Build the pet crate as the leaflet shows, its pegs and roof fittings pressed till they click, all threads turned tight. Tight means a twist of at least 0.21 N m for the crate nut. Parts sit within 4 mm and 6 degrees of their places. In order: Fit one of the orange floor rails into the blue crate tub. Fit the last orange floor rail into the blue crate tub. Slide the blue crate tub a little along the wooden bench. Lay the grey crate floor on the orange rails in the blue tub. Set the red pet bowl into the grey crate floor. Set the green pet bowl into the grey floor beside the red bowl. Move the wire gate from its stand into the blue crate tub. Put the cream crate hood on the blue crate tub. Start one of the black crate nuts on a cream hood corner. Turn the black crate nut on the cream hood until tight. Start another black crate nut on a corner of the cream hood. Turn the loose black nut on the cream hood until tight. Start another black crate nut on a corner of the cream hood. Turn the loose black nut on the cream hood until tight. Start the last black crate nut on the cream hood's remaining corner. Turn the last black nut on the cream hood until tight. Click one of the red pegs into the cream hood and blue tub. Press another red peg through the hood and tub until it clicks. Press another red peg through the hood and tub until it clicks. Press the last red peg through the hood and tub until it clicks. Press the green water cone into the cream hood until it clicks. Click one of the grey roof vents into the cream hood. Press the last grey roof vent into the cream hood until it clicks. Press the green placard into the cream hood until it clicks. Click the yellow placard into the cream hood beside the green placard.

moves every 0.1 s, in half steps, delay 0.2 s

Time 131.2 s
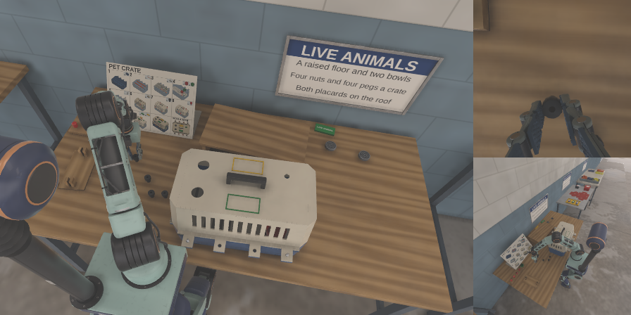C554 R407776455499600501598500519026e426643392

R590442501500464498500e557466477
R591450499500464500500e557472477
R595454498498464500500
R600458499498464498500
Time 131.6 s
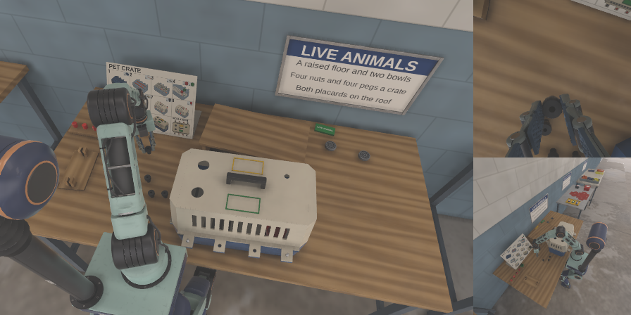C554 R426762455499600501589500545026e438635386

R598462500500464498500
R599464498500464498500
R601464497500464500500
R603468497500464500500
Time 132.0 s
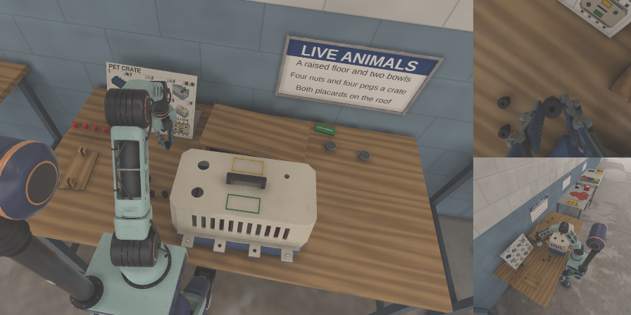C554 R447753455499600500574500568026e449632382

R601472495500464500500
R602472491500464498500
R602474491500464498500
R604478489500462500500
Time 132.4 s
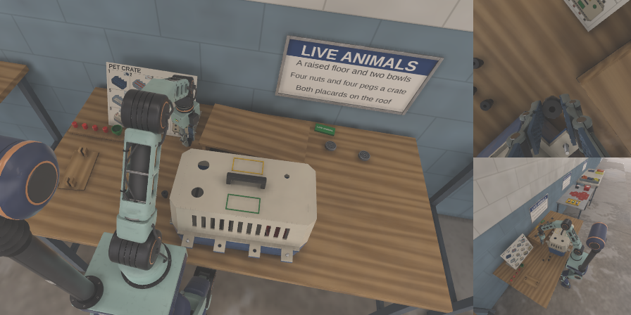C554 R470746454499600500552500585026e460631378

R605482486500462500500
R603484483500464498500
R600488481500464498500
R602490479500464500500
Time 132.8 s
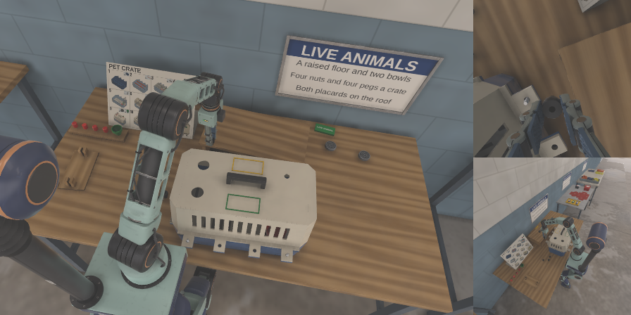C554 R493741451499600500526500597026e470632376

R601494475500466500500
R601496473500464498500
R600498469500464498500
R602498469500464500500
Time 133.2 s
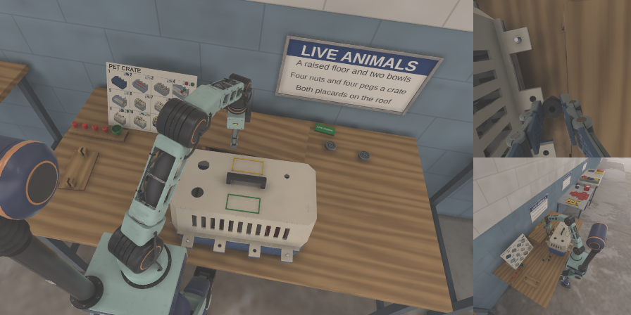C554 R515739446499600500499500600026e481635373

R602498467500464500500
R600498469500466498500
R602498469500478498500
R600500467500492500500
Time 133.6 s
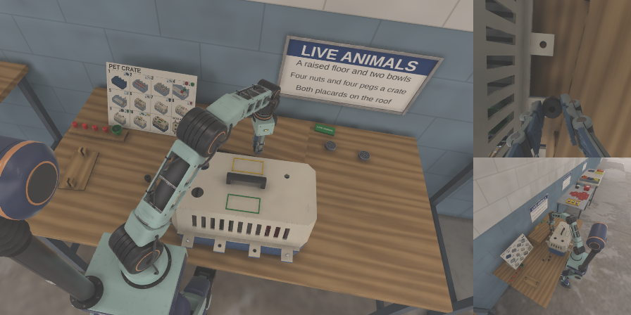C554 R538738439499600500472500596026e492640371

R594500470
R585500474
R565500480
R542500486
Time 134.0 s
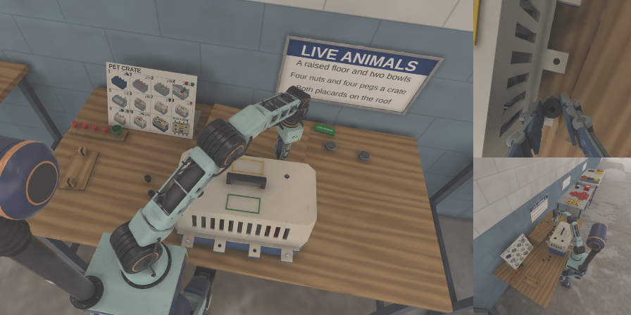C554 R560738432499600500465499594026e503649370

R519498492
hold
R500500500
hold
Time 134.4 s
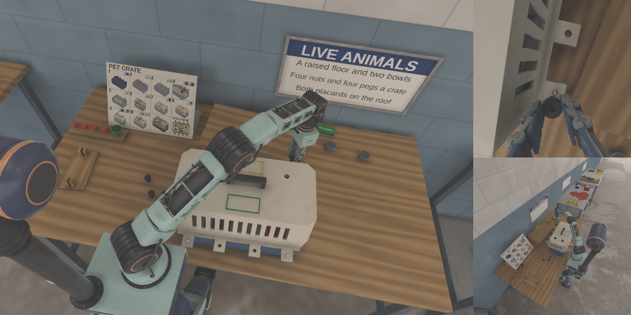C554 R567738429499600500465499594026e506651370

hold
hold
R499520506500498500500
R498538509
R498542509
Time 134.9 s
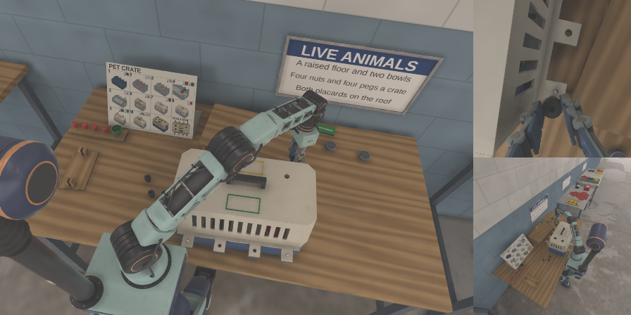C554 R568738430499600500465500594026e506652370

R501532506502500500500
R500526502
R500522500
R498516502
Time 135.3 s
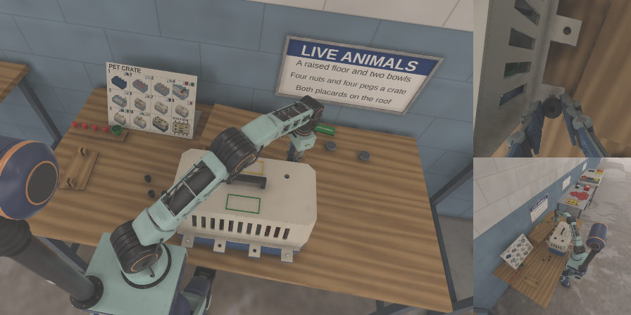C554 R567747431499600500465499594026e507654371

hold
R498504502
hold
R498504502500506500500
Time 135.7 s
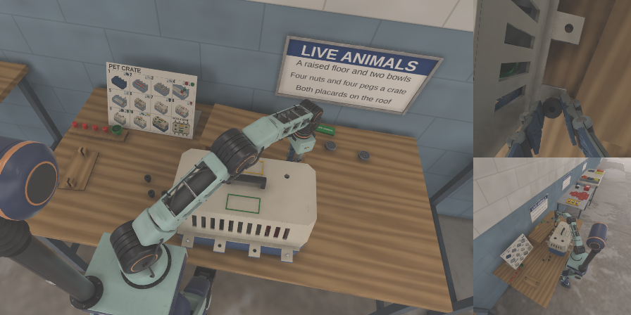C554 R567749431499600500465499594026e507655371

R498504502500544500500
R498504502500584500500
R498504502500602500500
R498504502500604500500
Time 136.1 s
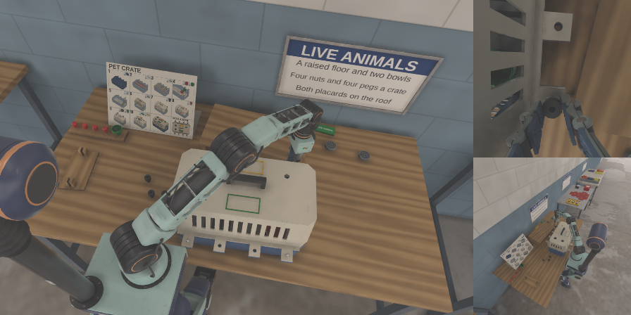C554 R567749431499600500496500600026e506655373

R496504503500606500500
R496504503500606500500
R496504503500606500500
R496504503500606500500e482502524
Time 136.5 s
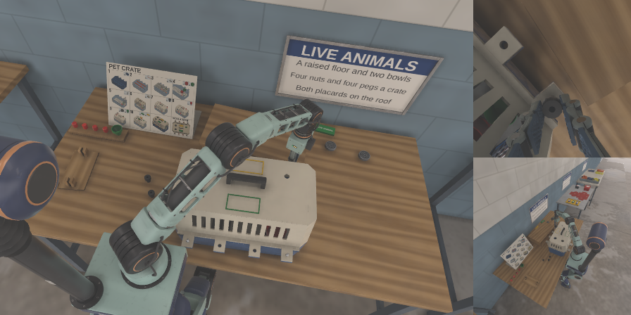C554 R568749431499600500569500573026e503654376

R496504503500606500500
R496504503500606500500
R496504503500606500500
R496504503500606500500
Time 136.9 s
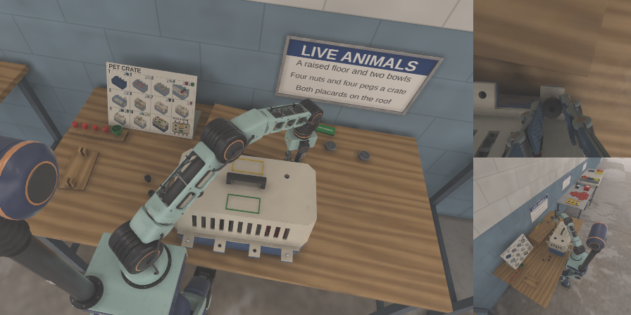C554 R568749431499600500600501501026e500655380

R496504503500604500500
R494504503500606500500
R494504503500606500500
R494504503500608500500
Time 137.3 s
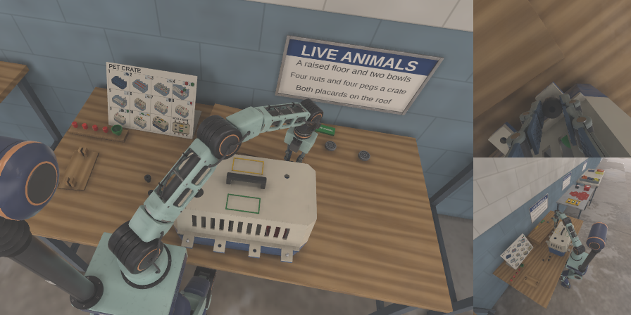C554 R568749431500600501571501429026e497656384

R494504503500606502500
R494504503500606502500
R494504503500606502500
R495504505500606502500
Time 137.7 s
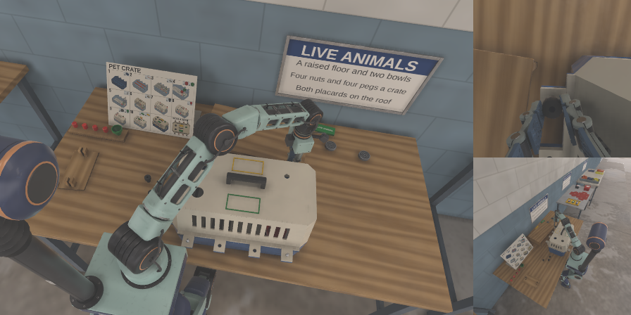C554 R568749431500600501498501400026e494657387

R495504505500604502500e486516523
R495504505500606502500
R493504505500606502500
R493504505500606502500
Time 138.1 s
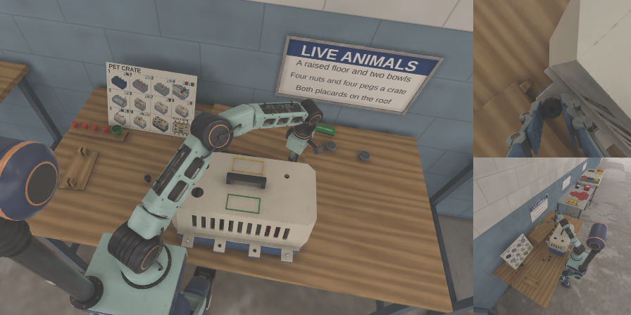C554 R568749431500600501427500432026e492660391

R493504505500606502500
R493504505500606502500
R493504505500606502500
R493504505500604502500
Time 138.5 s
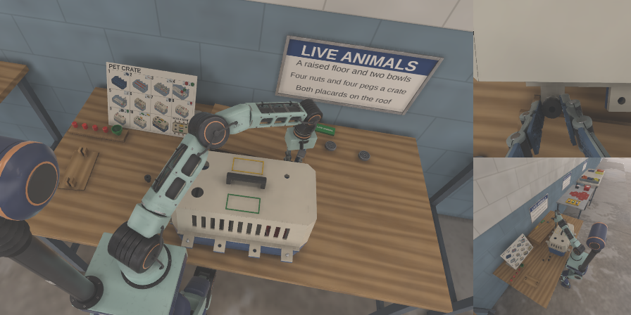C554 R568749431500600501400500505026e489662394

R493504505500604502500
R493504505500600502500
R493504505500562502500
hold
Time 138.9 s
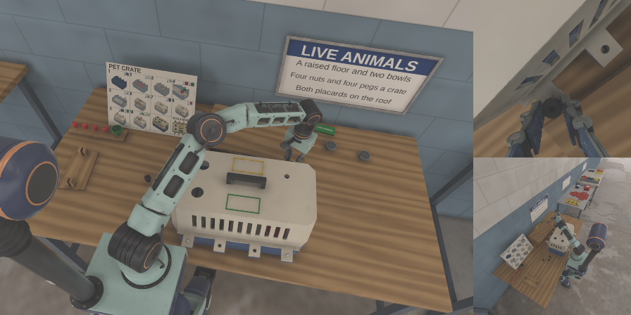C554 R568749431500600501433500574026e488664397

hold
hold
R495504505500458502510
R495504505500414502500e505496495
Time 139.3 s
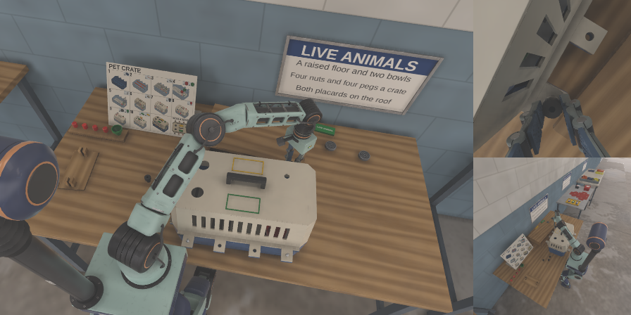C554 R568749431500600501440500580026e488665397

R495504505500398502500
R498500500500396500500
R502498500502396500500
R500498500500396502500
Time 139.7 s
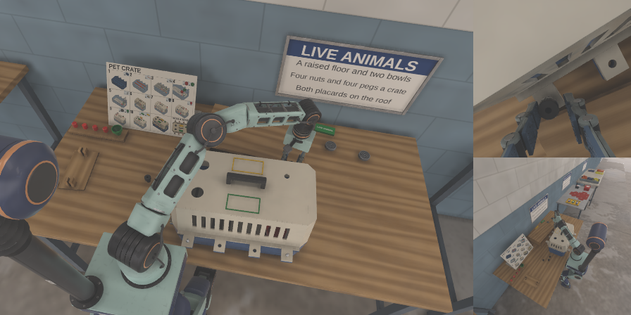C554 R567750431499600500402499521036e489663396

R502500500500398500500
R500500500502398500500
R500500498500400500500
R500500500500398500500
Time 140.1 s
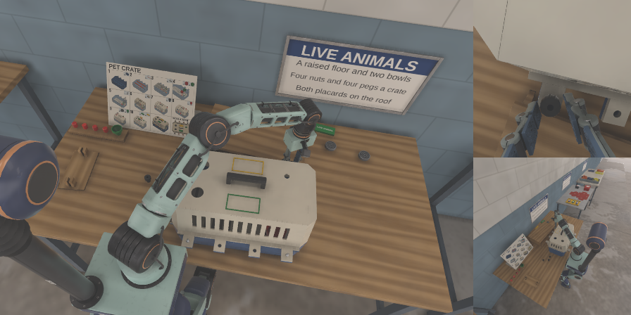C554 R567750431499600501416500446036e491660392

R502498500500398500500
R500498500500398500500
R500500500500398502500
R500502500500398502500e510496488
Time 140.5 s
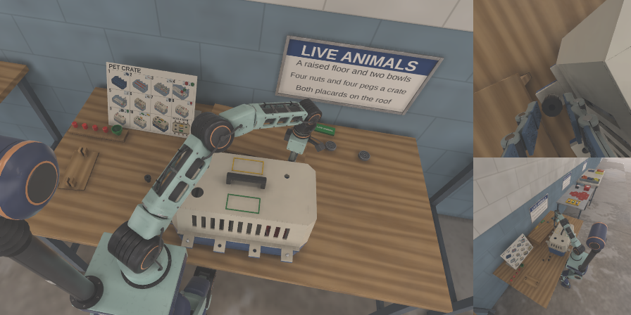C554 R567749431500600500479500402036e494658389

R502500500502398500500
R500500500502398500500
R500500498500398500500
R500500500500398500500
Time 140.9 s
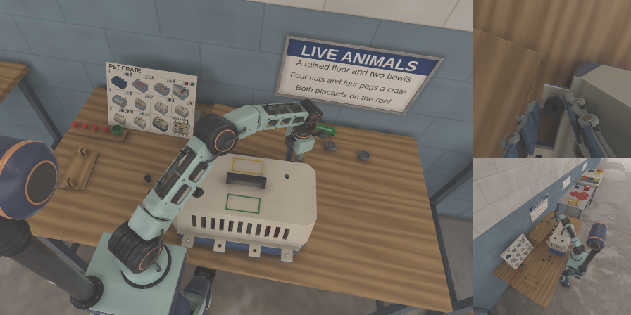C554 R567749431499600501554501416036e496656385

R500500500500398500500
R500500500500398500500
R500500502500398500500
R502500500500398500500
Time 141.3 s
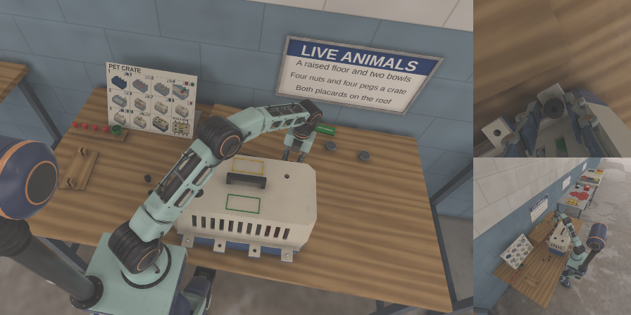C554 R567750431499600500598501478036e499655382

R502500500500396500500
R500500500502400500500
R500500500502400500500
R500500498500406500481
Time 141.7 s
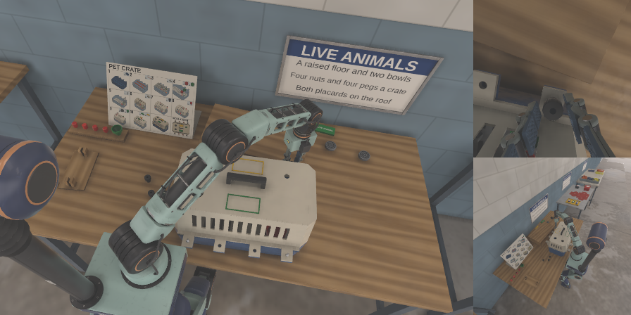C554 R567750431499600501584500554036e502654378

R500500500500448500500
R500500500500496500500
R500500502500548500500
R500500502500586500500
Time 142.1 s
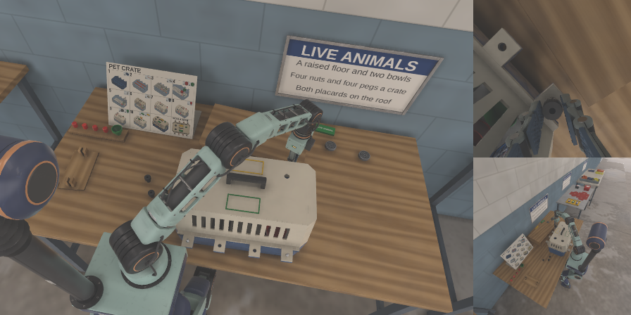C554 R567750431499600501557500582027e504654376

R498500500500600500500
R498500500500600500500e482502524
R498500500498600502500
R498500500498600500500
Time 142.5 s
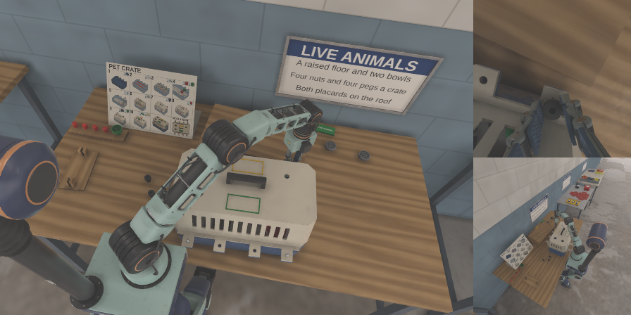C554 R568750431499600501597500526026e501654379

R496500501500602500500
R496500501500602502500
R494500501500600502500
R494500501498600502500
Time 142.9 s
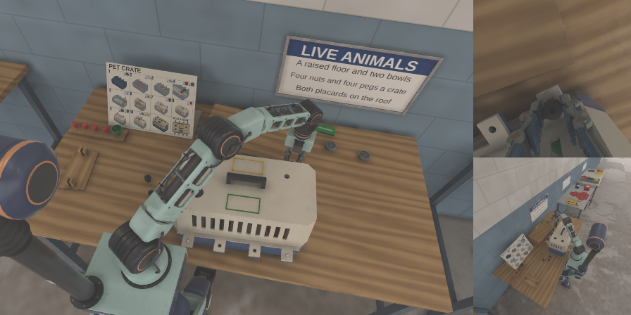C554 R568750431500600501587501451026e498656383

R494500501498602502500
R492500501500602502500
R492500501500600502500
R493500503500602502500
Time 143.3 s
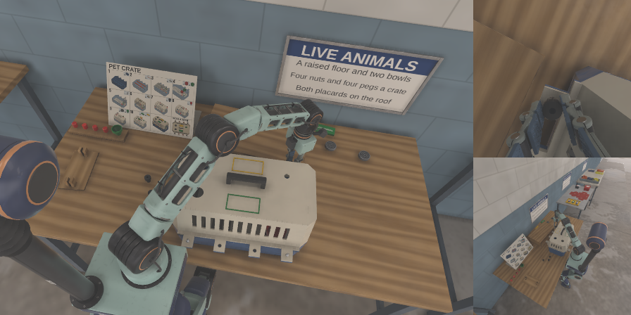C554 R568750431500600501528501404026e495657386

R493500503500602502500
R491500504500602502500
R491500506500600502500
R491500506500600502500
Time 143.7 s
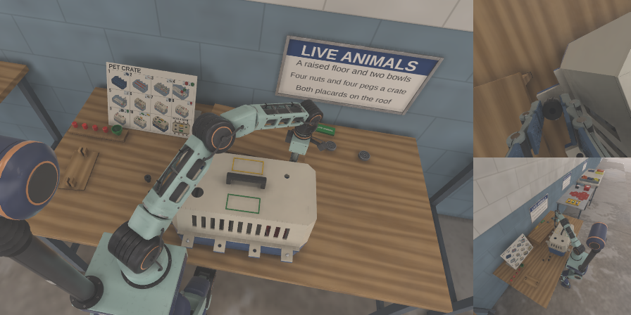C554 R568750430500600500453500412026e493658390

R491500506500600502500
R491500508500600502500e486516521
R493500507500600502500
R493500507500602502500
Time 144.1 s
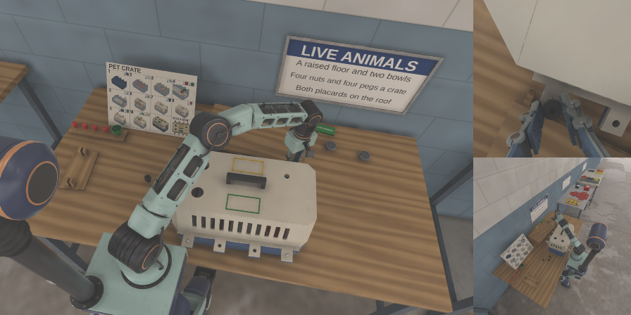C554 R568750430500600500405500470026e490661393

R493500507500602502500
R493500507500600500500
R493502507500602500500
R495502507500594502500
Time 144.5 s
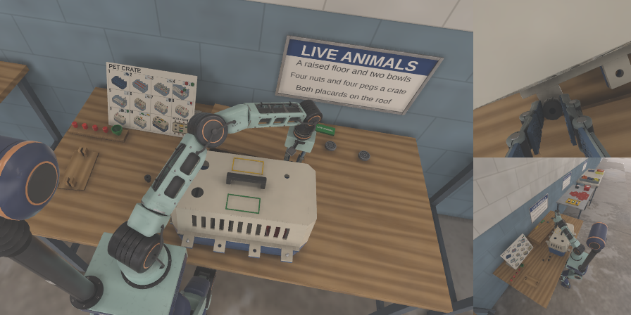C554 R568750430500600500411500545026e488663396

R495500507500556502500
R495500507500520500500
hold
hold
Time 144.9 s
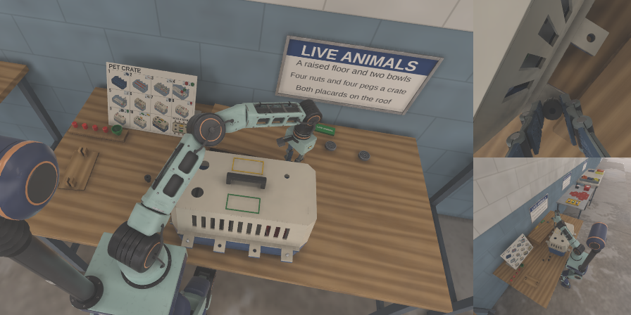C554 R568750430499600500440499580026e488665398

R495500507500454500510
R497500507500410502509
R499500504502396502500
R502502500502396500500e504490491
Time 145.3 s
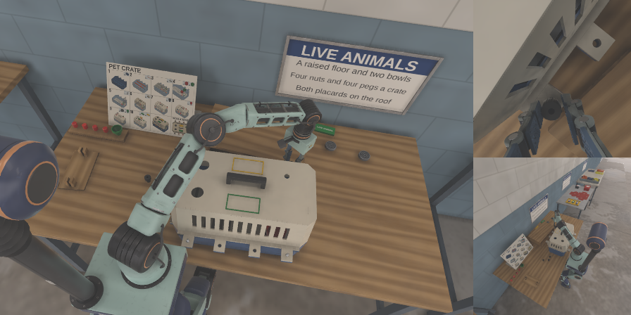C554 R567750431499600500418499557037e488664397

R500500500502398500500
R500500500500398500500
R502500498500398500500
R500500500500398500500
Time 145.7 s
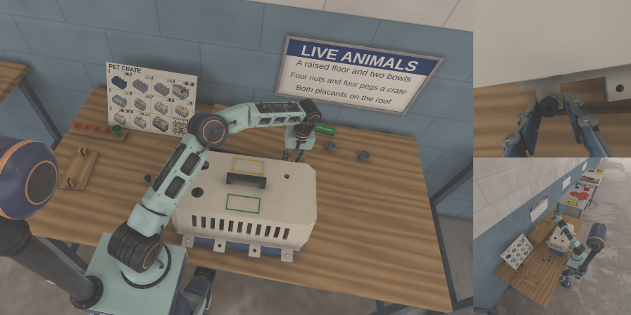C554 R567750431499600500402499482036e490662394

R500500500500398500500
R500500500502398500500
R500500500502398500500
R500498500500398500500
